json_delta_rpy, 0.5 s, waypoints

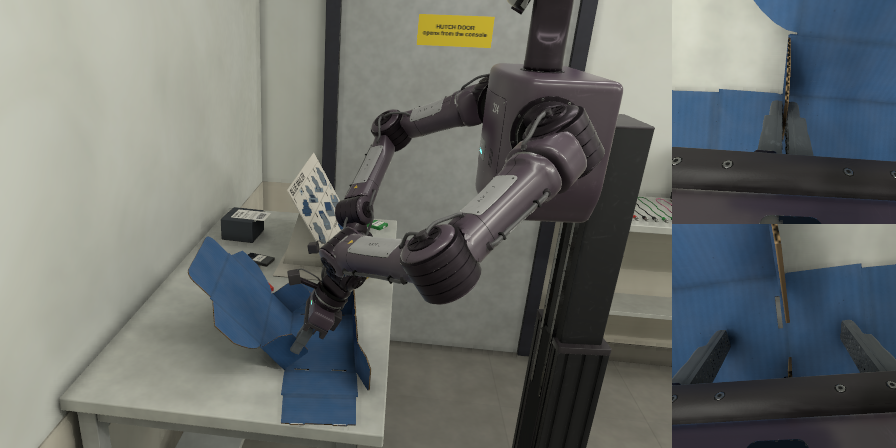R 477 -117 18, 44 0 -90, 1 -100 0, 108. L 505 119 65, 47 1 -88, 3 -100 1, 3. Base. Camera 407 1116 742, 2 -93 -37, -100 -4 3

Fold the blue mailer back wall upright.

{"right": {"position": {"x": -1.9, "y": -1.0, "z": -11.2}, "rotation": {"roll": 0.1, "pitch": -0.1, "yaw": -0.4}}, "left": {"position": {"x": -25.3, "y": -1.3, "z": -35.6}, "rotation": {"roll": 0.3, "pitch": 2.5, "yaw": -1.5}, "grip": 0.00}, "base": {"forward": -0.4, "left": -0.1, "turn_left": 0.0}}
